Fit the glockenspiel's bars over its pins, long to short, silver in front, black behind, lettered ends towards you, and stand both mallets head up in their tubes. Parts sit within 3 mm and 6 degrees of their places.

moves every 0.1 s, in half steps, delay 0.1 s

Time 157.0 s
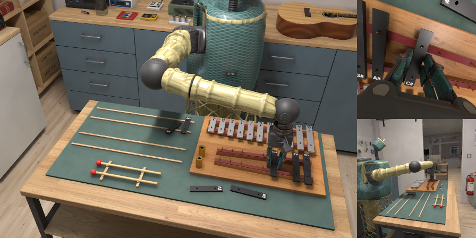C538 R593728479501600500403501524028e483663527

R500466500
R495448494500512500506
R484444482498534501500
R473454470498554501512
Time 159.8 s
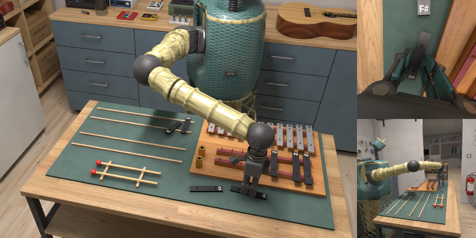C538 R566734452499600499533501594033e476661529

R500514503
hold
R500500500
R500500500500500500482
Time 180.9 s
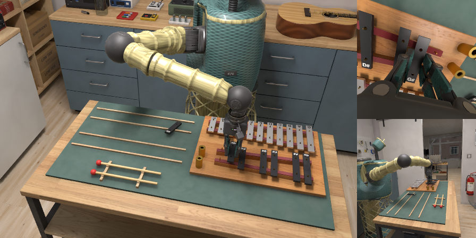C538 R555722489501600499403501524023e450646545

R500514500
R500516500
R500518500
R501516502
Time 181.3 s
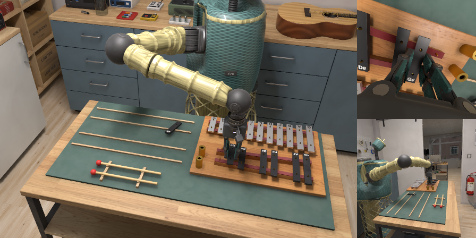C538 R554725489501600499403501524023e450647545

R500514500
R503508500
hold
hold
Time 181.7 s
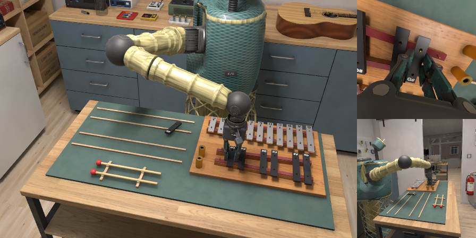C538 R555728489501600499403501524023e450648544

R500500500
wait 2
R500500500500500500510
R500500500500500500504
R500496500
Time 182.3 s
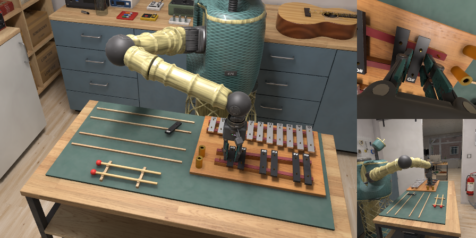C538 R555728489501600499403501524034e450648544

R501478502
R498458504500500500505
R477442522500502500500
R452440546500506500509
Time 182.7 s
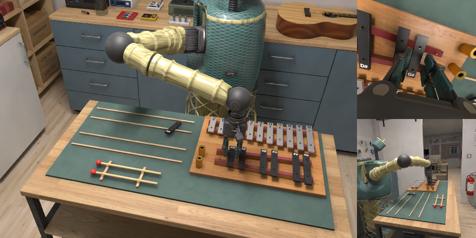C538 R554722490501600499403501524033e450646545

R427458570500512500500
R414482582500516500507
R409496586501518502500e403512578
R406498588503518500506e405518584
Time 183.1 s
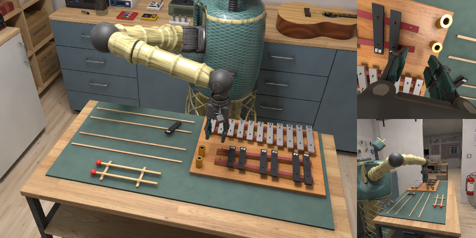C538 R538714504501600498406502533047e434642558

R406500591503518500500
R407500590501518502507
R406506588501516502500
R411510584503516500500
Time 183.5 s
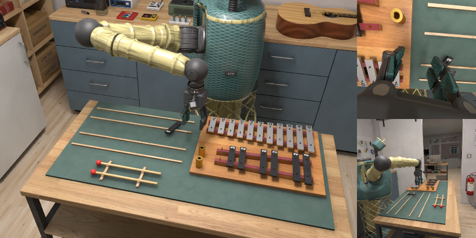C538 R518714524501600498411502545061e414646578

R421516574503514500503
R434520562501510502500
R454518545
R470514530
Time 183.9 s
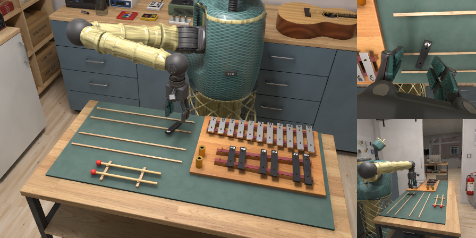C538 R502718539501600498415502553064e399655599

R486508515
R496502505
hold
hold
R502522503492500503474
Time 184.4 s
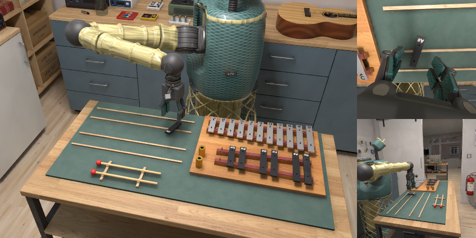C538 R499719542501600499415501553064e396658604

R503546508484498505469e495522504
R503560508482498506500e491530502
R501562502485498504500e494526499
R500552497491498502500
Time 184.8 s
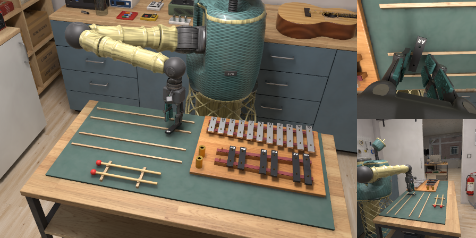C538 R499727543498599490415503552033e395661604

R500536497
R502518499
hold
hold
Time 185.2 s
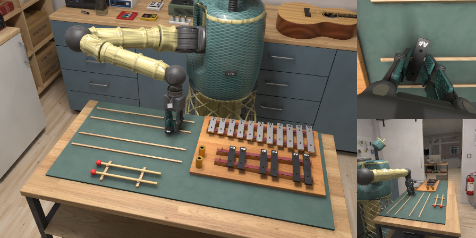C538 R499736542497599486414505551033e394664604

R500502500500500500481
hold
hold
hold
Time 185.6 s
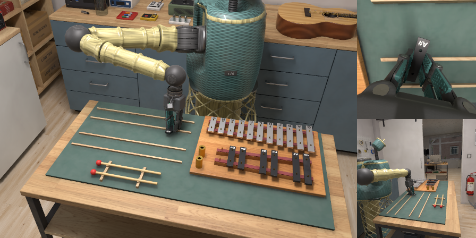C538 R499736542497599486414505551023e394664604

hold
hold
R500476500
R502448499500502500500
R508420494500512500500
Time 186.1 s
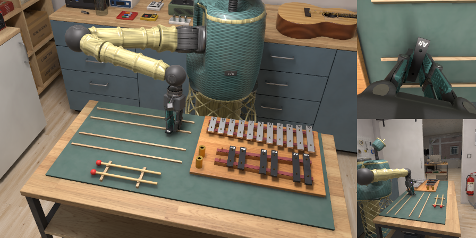C538 R499734542497599486414505551023e394664604

R515412486501524502500
R522428473503546500500
R531456464503566500500e537456442
R533476458502576499500e545458436
